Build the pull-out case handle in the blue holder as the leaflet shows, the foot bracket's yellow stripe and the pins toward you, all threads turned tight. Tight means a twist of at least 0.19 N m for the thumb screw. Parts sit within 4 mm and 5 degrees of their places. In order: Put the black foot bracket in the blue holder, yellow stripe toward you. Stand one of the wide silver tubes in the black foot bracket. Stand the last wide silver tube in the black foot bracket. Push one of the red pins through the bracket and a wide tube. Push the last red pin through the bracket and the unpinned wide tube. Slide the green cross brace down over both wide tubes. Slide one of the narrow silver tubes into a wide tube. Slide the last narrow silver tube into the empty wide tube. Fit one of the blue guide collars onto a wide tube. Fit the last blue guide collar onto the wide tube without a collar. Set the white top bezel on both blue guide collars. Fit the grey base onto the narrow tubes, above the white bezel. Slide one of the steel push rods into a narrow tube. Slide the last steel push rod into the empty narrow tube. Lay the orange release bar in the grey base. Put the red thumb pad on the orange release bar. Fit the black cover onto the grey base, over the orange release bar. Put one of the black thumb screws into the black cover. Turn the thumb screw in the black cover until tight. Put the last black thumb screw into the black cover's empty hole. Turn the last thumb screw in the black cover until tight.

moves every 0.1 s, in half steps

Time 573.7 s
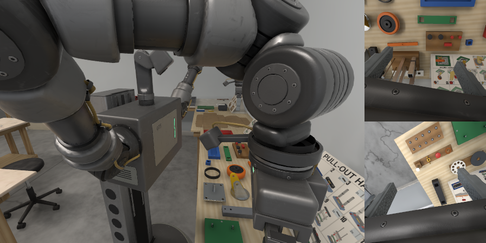C519 R525561290500600500535500594110e462489283 L580563485500600500534500594110e526488519

hold
R500498500 L500498500
R500492500e500492500 L500492500e500492500
R500482500e500482500 L500482500e500482500
R500474500e500474500 L500474500e500474502
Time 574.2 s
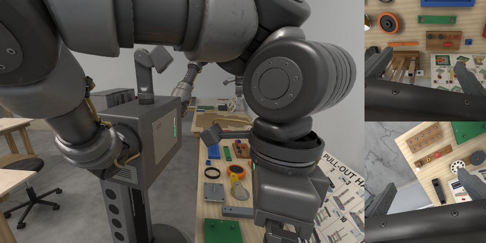C519 R525559290500600500535500594110e462487284 L580561485500600500534500594110e526486519

R500468500e500466498 L498468500e500466502
R500460500e500460498 L500460500e500460500
R500452500e500454502 L500452500e498454498
R500446500e498452506 L500446500e496452494
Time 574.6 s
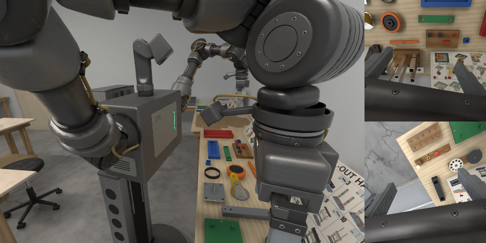C519 R525551290500600500535500594110e462479284 L580552485500600500535500594110e526478519

R498450500e498454504 L500450500e498456498
R498454500e500456502 L500454500e500456498
R500458500e500458500 L500458500e500458500
R500458500e500458500 L500458500e500458500
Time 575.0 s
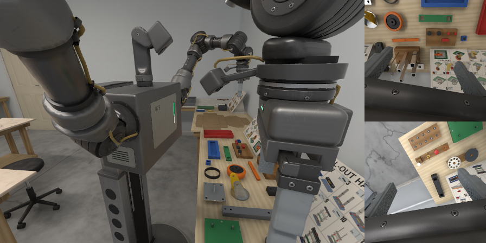C519 R525541290500600500535500594110e462469284 L580542485500600500534500594110e526468518

R500460500e500458498 L500460500e500458502
R500458500e500458498 L498458500e500458502
R500456500e500456500 L498456500e500456500
R500458500e500456500 L500458500e500456500
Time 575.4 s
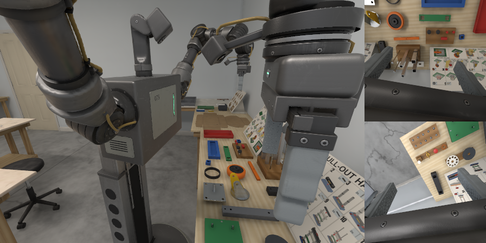C519 R525532290500600500535500594110e462460284 L580533485500600500535500594110e526459518

R498456500e500456500 L500456500e500456500
R500454500e500456500 L500454500e500456500
R500456500e500456500 L500456500e500456500
R500458500e500458500 L500456500e500458500
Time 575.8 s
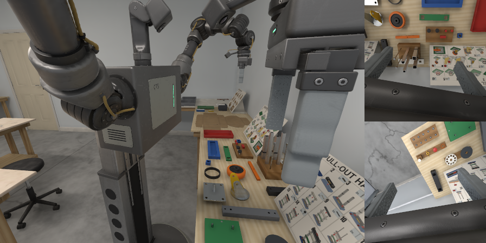C519 R525522290500600500535500594110e462451284 L580524485500600500534500594110e526450518

R500458500e500458500 L500458500e500458500
R500458500e500458500 L500460500e500458500
R498458500e500458500 L500458500e500458500
R500456500e500458500 L500456500e500456500
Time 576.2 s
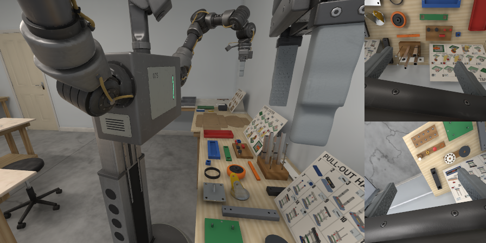C519 R525513290500600500535500594110e462442284 L580515485500600500534500594110e526441518

R500456500e500458500 L498456500e500458500
R500460500e500460498 L498460500e500460502
R500460500e500458500 L500458500e500458500
R500456500e500456500 L500456500e500456500
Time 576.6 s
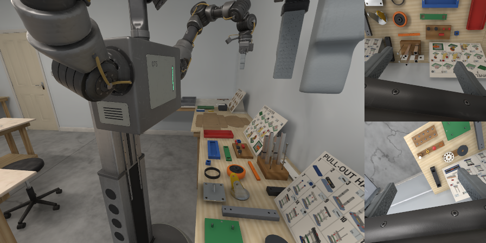C519 R525504290500600500535500594110e462433284 L580506485500600500534500594110e526432518

R500456500e500456500 L500456500e500456500
R498458500e500458500 L500458500e500458500
R498458500e500458500 L500458500e500458500
R500460500e500458500 L500460500e500460500
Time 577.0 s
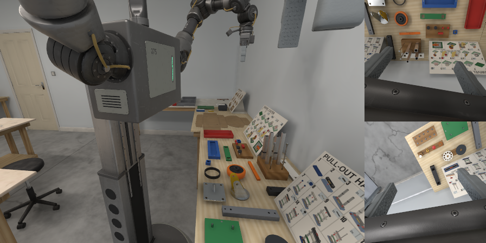C519 R525495290500600500535500594110e462424284 L580496485500600500534500594110e526423518

R500462500e500460498 L500462500e502460502
R500468500e500464494 L500468500e504464504
R500474500e502470494 L500474500e504470506
R500484500e500480496 L500484500e502480504
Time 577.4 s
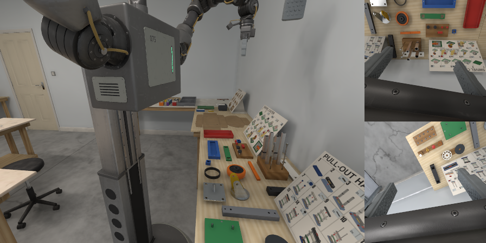C519 R525488290500600500535500594110e462416284 L580489485500600500534500594110e526415519

R500492500 L500492500
hold
hold
hold
hold
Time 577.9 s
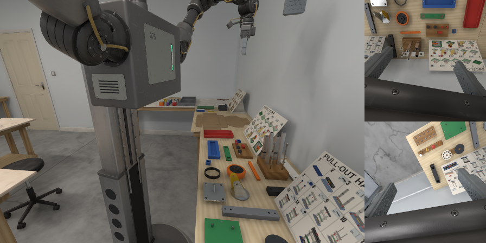C519 R525487290500600500535500594110e462415283 L580489485500600500534500594110e526414519

B500500502
B500500507
B500500514
B499500521
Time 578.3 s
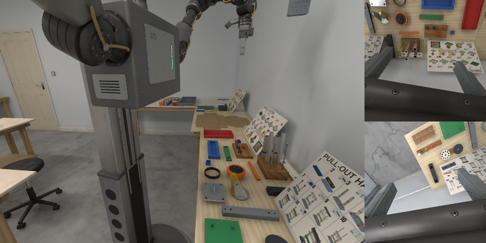C519 R528487291500600500532500595110e464415284 L578488488500600500532500595110e524414520

R502498504 L500500504 B499500527
L498500504 B499500532
B499500538
B499500543
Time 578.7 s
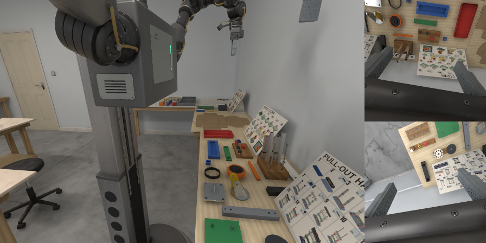C519 R540487301500600500522500597110e476415286 L569489501500600500522500598110e513414527

R500500500 B499500548
L498500500 B499500553
L498500502 B499500558
R500498502 B499500563
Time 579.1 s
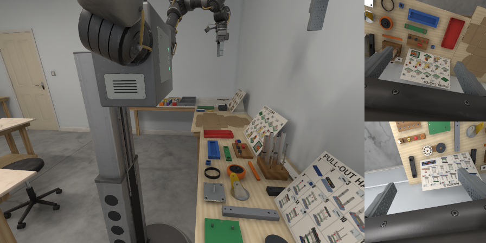C519 R557487317500600500506500600110e495415292 L553489520500600500506500600110e494414536

B498500567
B498500571
B498500574
R498500500 B499500578
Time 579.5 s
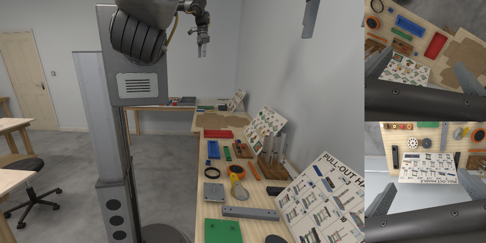C519 R574487343500600500484500599110e519415305 L526489540500600500484500599110e467414543

L498500500 B498500580
B498500582
B498500584
R498498500 B498500586
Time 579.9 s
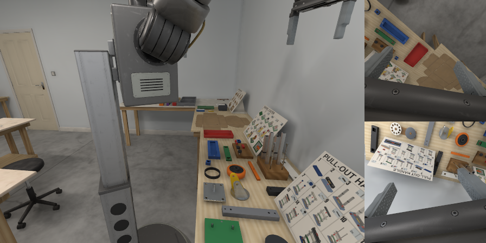C519 R587487376500600500461500592110e543415325 L492489555500600500461500592110e434414543

L498498500 B498500586
B498500587
B498500588
B498500586
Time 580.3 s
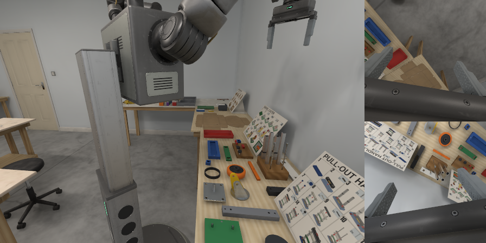C519 R591487413500600500438500579110e561415352 L453489562500600500438500579110e400414535

B498500585
B498500584
B498500583
B498500580
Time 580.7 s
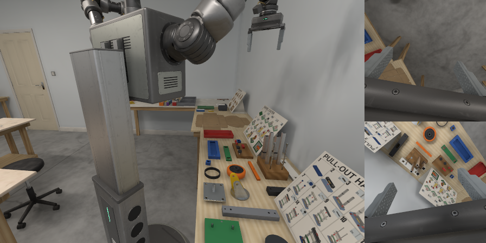C519 R586487448500600500421500561110e572415382 L416489558500600500421500561110e370414519

B498500577
B498500575
B498500570
B499500566
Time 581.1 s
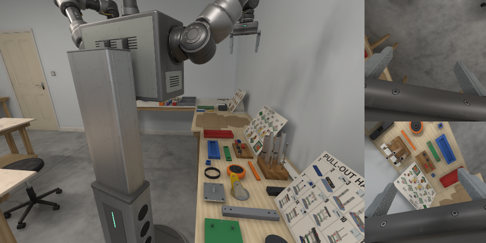C519 R574487477500600500409500542110e575415410 L384489547500600500409500542110e348414499

B499500563
L502500500 B498500558
R502500498 B498500553
B499500548
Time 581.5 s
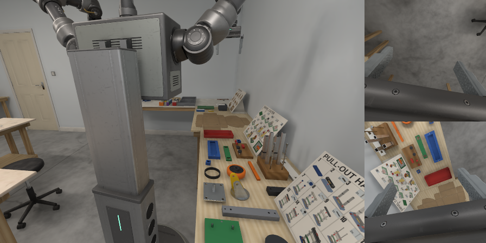C519 R561487497500600500404500526110e573415432 L362489534500600500403500526110e334414480

B499500543
B499500537
B499500531
R502500500 L502500502 B500500525
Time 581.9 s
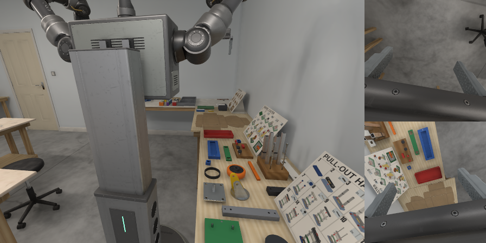C519 R551487508500600500401500516110e570415446 L349489525500600500401500516110e327414466

B500500520
B500500513
R502500498 L504498500 B499500507
L504498500
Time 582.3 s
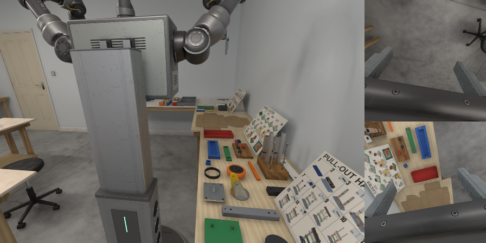C519 R548487512500600500401500513110e568415451 L345489521500600500401500512110e324414461

hold
hold
hold
R500500502
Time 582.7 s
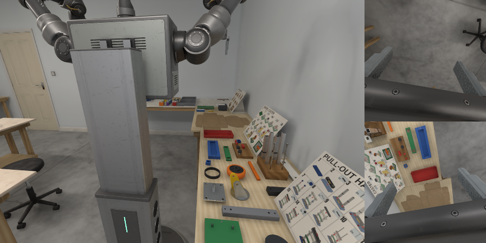C519 R548487511500600500401500513110e568415451 L346488521500600500401500512110e324414461

hold
hold
hold
B499500500
B494500500
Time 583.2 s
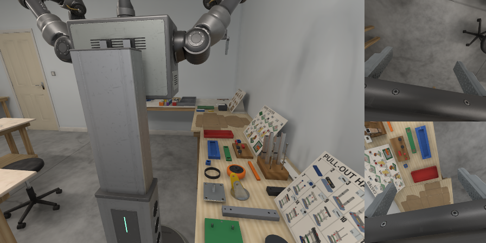C519 R548487511500600500401500513110e568415451 L346489521500600500401500512110e325414461

B487500500
B481500501
B474500501
B468500501
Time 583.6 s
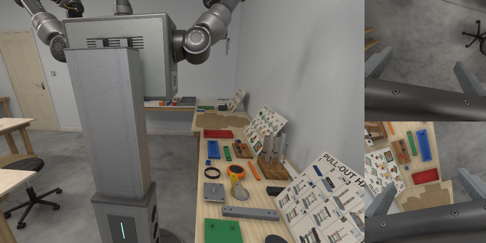C519 R547487504500600500401500513110e567415444 L345489514500600500401500512110e324414453

B462500500
B456500500
B450500500
B446500501
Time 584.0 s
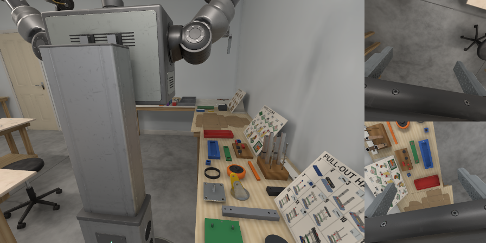C519 R545487486500600500401500513110e565415425 L343489496500600500401500512110e321414435

B442500501
B438500500
B434500500
B431500500
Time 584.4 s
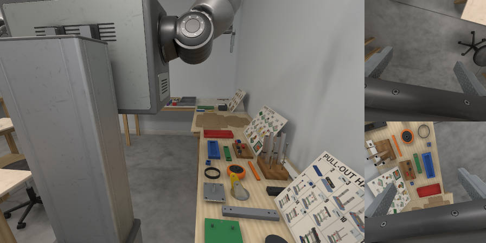C519 R542487460500600500401500513110e562415399 L339489469500600500401500512110e318414409

B430500500
B427500500
B427500500
B427500500
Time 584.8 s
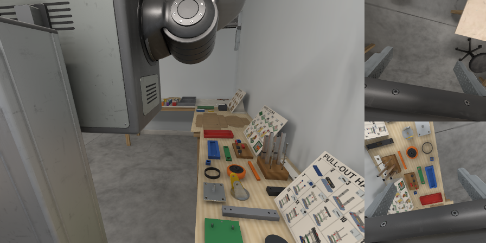C519 R538487428500600500401500513110e558415369 L335488438500600500401500512110e314414378

B425500500
B427500500
B429500500
B431500500
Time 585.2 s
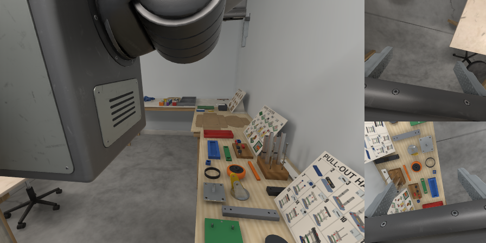C519 R534487397500600500401500513110e554415337 L331488406500600500401500512110e310414347

B434500500
B437500500
B440500500
B443500500
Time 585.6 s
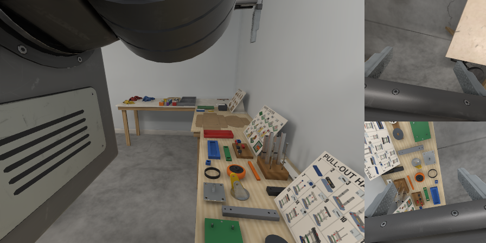C519 R530487370500600500401500513110e550415310 L328488379500600500401500512110e307414319

B447500500
B453500500
B460500500
B465500500
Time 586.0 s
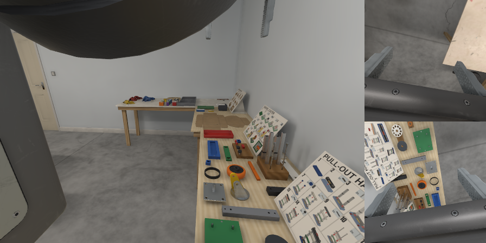C519 R528487348500600500401500513110e548415289 L325488358500600500401500512110e304414299

B471500500
B477500500
B484500500
B490500500
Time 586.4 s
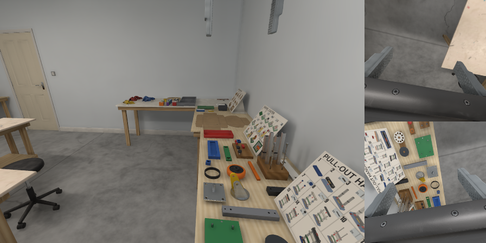C519 R526487339500600500401500513110e547415279 L324488348500600500401500512110e303414289

hold
hold
hold
hold
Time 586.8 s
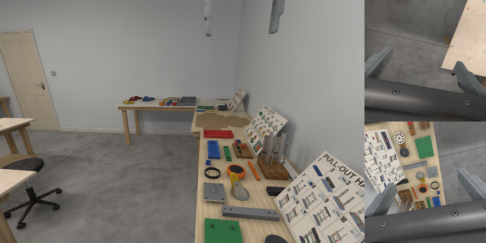C519 R526487338500600500401500513110e546415278 L324489348500600500401500512110e303414287

hold
hold
hold
hold
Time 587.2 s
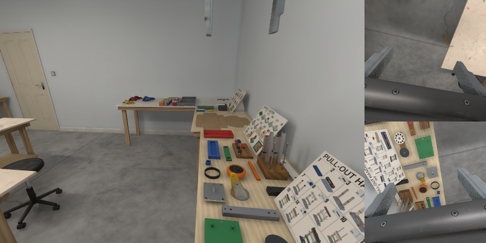C519 R526487338500600500401500513110e546415278 L324488348500600500401500512110e303414288

hold
hold
hold
L498500498502502498500
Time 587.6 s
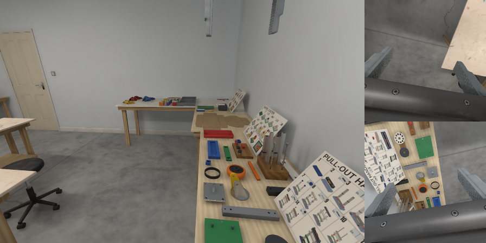C519 R526487338500600500401500513110e546415278 L324489348500600500401500512110e303414288

L494498498504506496500
L492500501506512494500
L490500503507516491500
L486502503509520491500
